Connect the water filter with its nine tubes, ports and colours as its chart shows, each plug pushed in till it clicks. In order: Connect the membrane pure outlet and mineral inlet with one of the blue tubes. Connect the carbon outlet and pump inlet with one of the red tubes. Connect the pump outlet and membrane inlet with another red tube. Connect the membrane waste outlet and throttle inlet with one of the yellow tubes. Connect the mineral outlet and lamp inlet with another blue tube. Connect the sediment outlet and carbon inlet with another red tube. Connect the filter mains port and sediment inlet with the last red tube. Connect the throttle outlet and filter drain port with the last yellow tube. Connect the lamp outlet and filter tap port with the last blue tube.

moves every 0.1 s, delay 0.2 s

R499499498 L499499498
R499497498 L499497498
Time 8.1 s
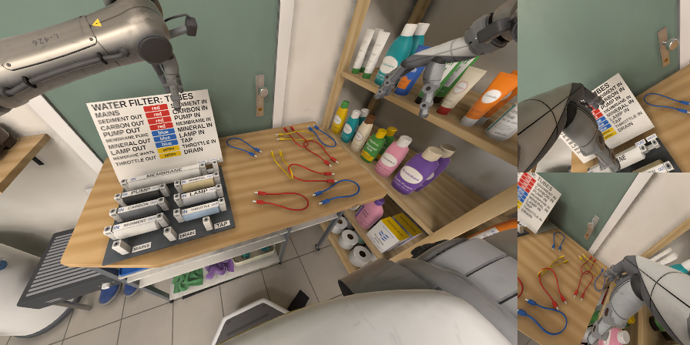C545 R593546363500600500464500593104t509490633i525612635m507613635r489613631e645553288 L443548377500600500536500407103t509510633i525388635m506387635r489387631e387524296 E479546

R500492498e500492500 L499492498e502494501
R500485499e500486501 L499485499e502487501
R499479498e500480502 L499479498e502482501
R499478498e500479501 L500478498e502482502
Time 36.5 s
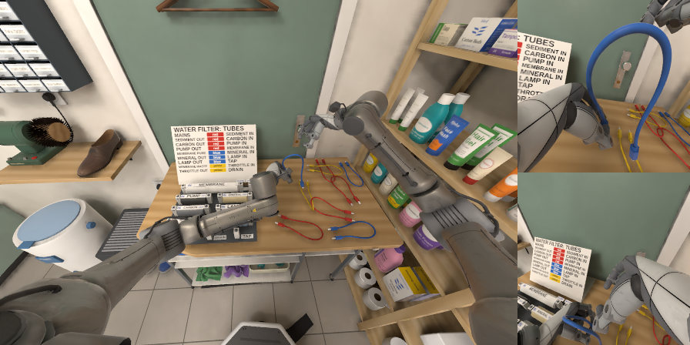C543 R541586389447585493487500599020t515525622i517576624m507547580r489543571e615587303 L534630388569568526529508405001t518461622i519437623m507451568r489454560e431618308 E503543

Lt503474487
R503495499 Lt503474487
R509489499 Lt503474487
R526492498500500502500 L499495498500502503500t503474487
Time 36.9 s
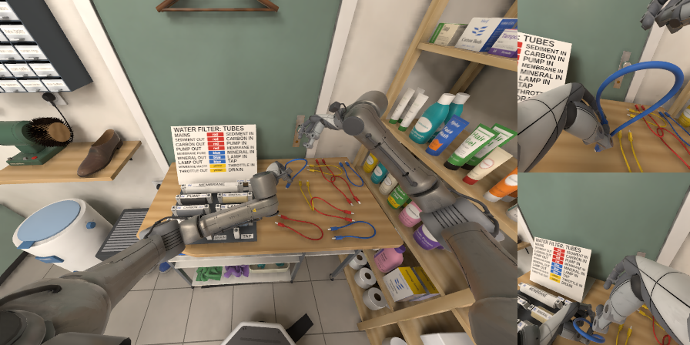C543 R541586389447585493487500599020t515525622i517576624m507547580r489543571e615587303 L534630388569568526529508405001t518461622i519437623m507451568r489454560e431618308 E503543

R545503496500500503500 L500489497499504508500t503474487
R557515495500500505500 L502481496497508514500t503474487
R559524495500500505500 L504475495495512518500t503474487
R548537495500500506500 L503472495494515520500t503474487e500450539
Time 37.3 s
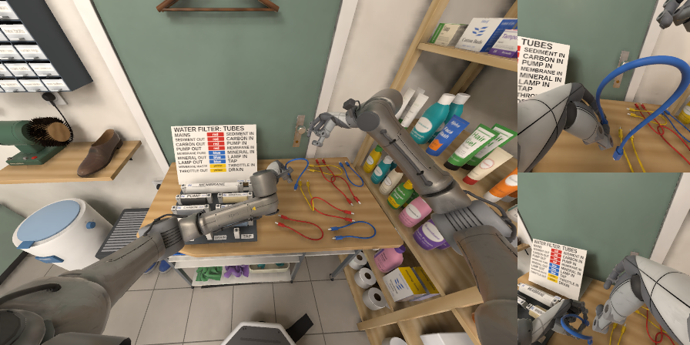C543 R552585389446584493487499599020t516525622i517576624m507547580r489543571e622586298 L534628387566571524526509404001t518461622i519437623m507451568r489454560e431615311 E503543

R533549496500500506500 L502471496493516521500t503474488i504524486
R517558497499501506500 L500471496492516520500t503474488
R505562498499501505500 L501473495491515517500t503474487
R498562498500500504500 L501478495493512514500t503474487i504524485
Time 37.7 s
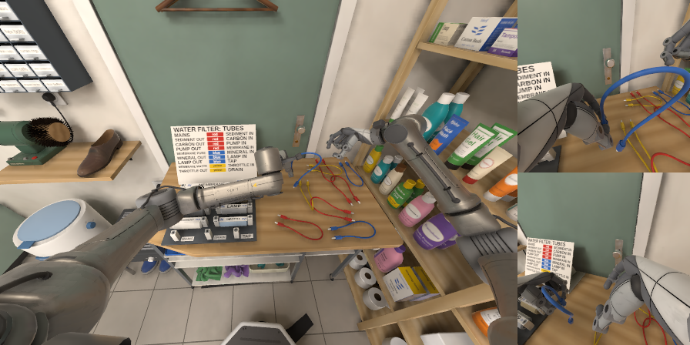C543 R571600387438578493486498599020t516525622i517576624m507547580r489543571e628593285 L534619385547588507505506400000t518461622i520437623m507451568r489454560e430597325 E503543

R494558498500500504500 L501484497495509510500t503474487
R493546498500501503500 L500491498497505505500t503474487
R495531498501501502500 Lt504474487
R497517498 Lt504474487
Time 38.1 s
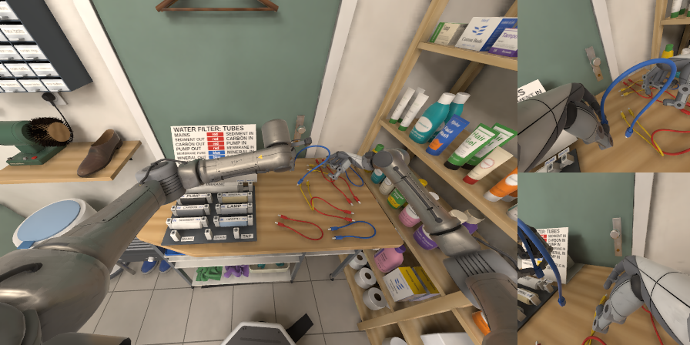C543 R572625387433574492487498599020t516525622i517576624m507547580r489543571e623605279 L534610383527596492487495401000t518460622i520437623m507451568r489454560e434581333 E503543

L498498499500500500500t504474487
Lt504474487
L499499499t504474487
Lt504474487
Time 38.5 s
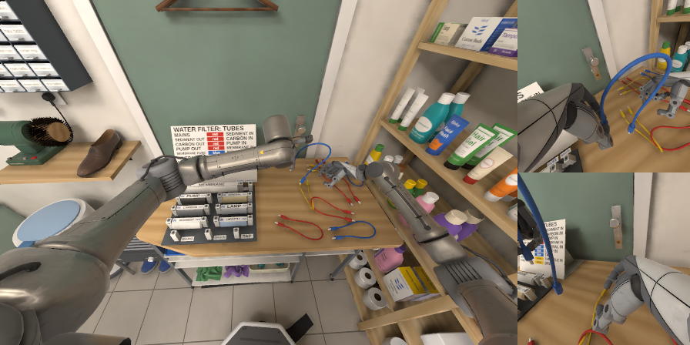C543 R571635387431572493487497599020t516525622i517576624m507547580r489543571e621609277 L535610383526596490486493401000t518461622i519437623m507451568r489454560e435580333 E503543

Lt504474487
R498498499 Lt504474487
R497498499 Lt504474487
Lt504474487
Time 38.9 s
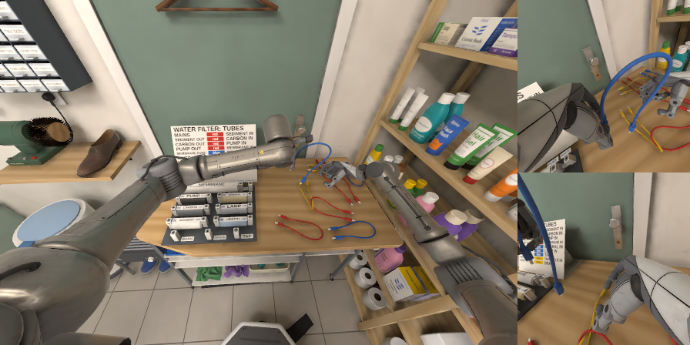C543 R571635387431572493488497599020t516525622i517576624m507547580r489543571e621609277 L535610383526596490486493401000t518461622i519437623m507451568r489454560e435580333 E503543

Lt504474487
R499498499 Lt504474487
Lt504474487
R497498497500501501500 Lt504474487
R489497493500506502500 Lt504474487
R479495488501510503500 Lt504474487
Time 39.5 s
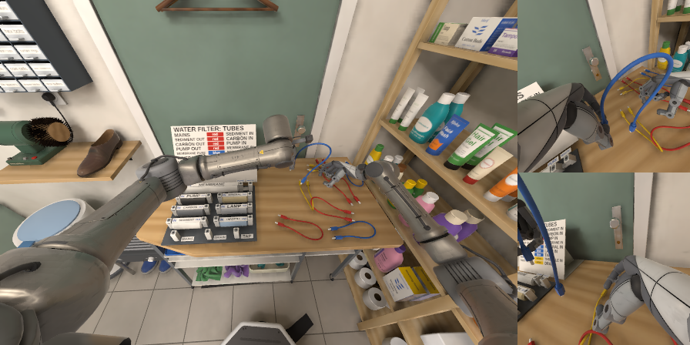C543 R571634387431572493488497599020t516525622i517576624m507547580r489543571e621609277 L535610383526596490486493401000t518461622i519437623m507451568r489454560e435580333 E503543

R468492484501513504500 Lt504474487
R461490485501513505500 Lt504474487
R462490491501509504500 Lt504474487
R469492496 Lt504474487
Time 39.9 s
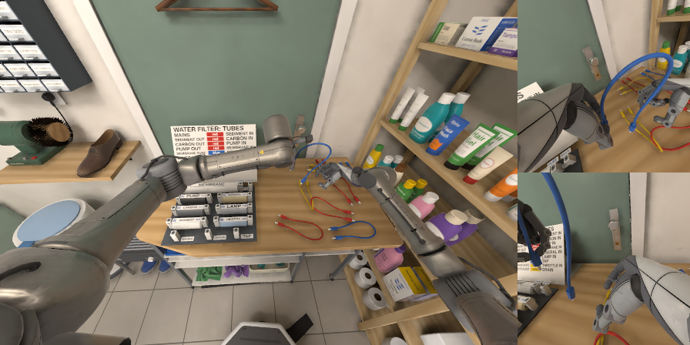C543 R563632383428570503500496600020t516525622i517576624m507547580r489543571e618616271 L534610383526596490486493401000t518461622i519437623m507451568r489454560e435580333 E503543

R479494499 Lt504474487
R487496500 Lt504474487
Lt504474487
hold
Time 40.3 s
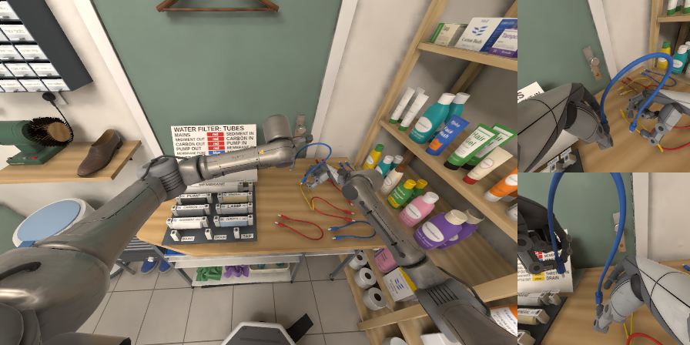C543 R551629381426567509509496600020t516525622i517576624m507547580r489543571e612622269 L535610383526596490486493401000t518461622i519437623m507451568r489454560e435580334 E503543

hold
R499499499500501500500
hold
hold
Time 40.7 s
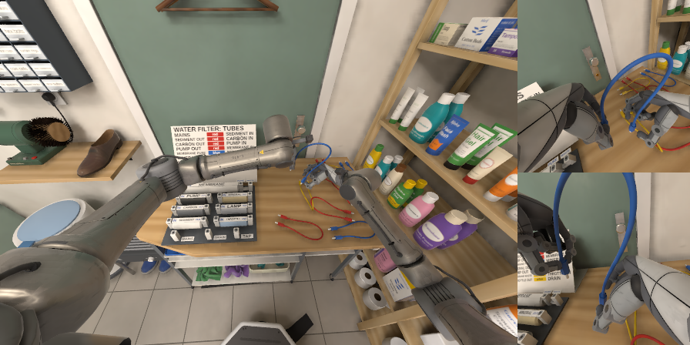C543 R549629381426567509508496600020t516525622i517576624m507547580r489543571e610622270 L535610383526596490486494401000t518461622i519437623m507451568r489454560e435580334 E503543

Rt500503500i500498500
Rt501505500i500495500
Rt501505500
Rt501505500i501495500
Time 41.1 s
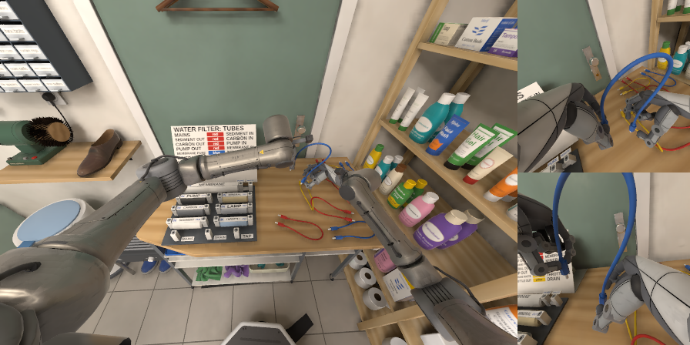C543 R549629382426567510509496599017t516528622i517574624m507547580r489543571e610623270 L535610383526596490486493401000t518461622i519437623m507451568r489454560e435580334 E503543

Rt501505500i501495500
Rt501505500i501495500
Rt501505500i500495500
Rt501505500i500495500
